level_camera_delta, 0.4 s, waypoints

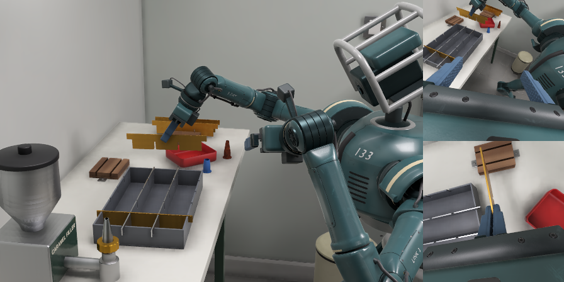R -130 584 1638, -54 84 8, 14 0 99, 2. L 136 419 1131, -16 45 88, 99 5 16, 110. Base. Camera 713, 0 34 94, 100 -1 0

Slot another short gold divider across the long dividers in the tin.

R486501348500498499498 L500500500 B500500500
